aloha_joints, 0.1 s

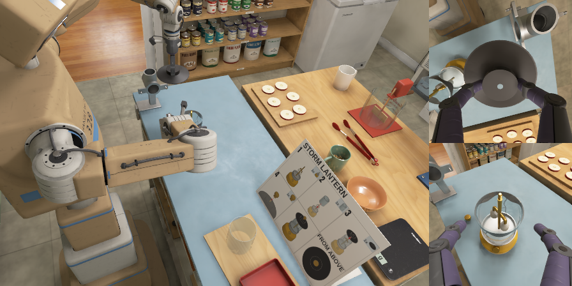R joints 85 8 -118 97 -16 -36 -158, 448 68 192, 51 57 -64, 75 -67 0, 112, tips 0 -65 146, 0 64 146. L joints 114 25 -126 74 -71 27 26, 476 309 279, 0 0 -100, 35 94 0, 48, tips 0 32 146, 0 -32 146. Torso joints 694. Base. Camera 100 -731 1059, 34 58 -74, 90 -43 8
[1.987, 0.439, -2.202, 1.286, -1.241, 0.479, 0.451, 0.38, 0.000, 0.032, 0.146, 0.000, -0.032, 0.146, 1.482, 0.133, -2.053, 1.694, -0.283, -0.626, -2.764, 0.89, 0.000, -0.065, 0.146, 0.000, 0.064, 0.146, 0.694, 0.000, 0.000, 0.000]

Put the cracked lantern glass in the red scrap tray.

[1.988, 0.440, -2.202, 1.288, -1.242, 0.479, 0.452, 0.26, 0.000, 0.007, 0.138, 0.000, 0.003, 0.133, 1.442, 0.075, -2.065, 1.571, -0.249, -0.578, -2.794, 0.89, 0.000, -0.065, 0.146, 0.000, 0.064, 0.146, 0.694, 0.000, 0.000, 0.000]
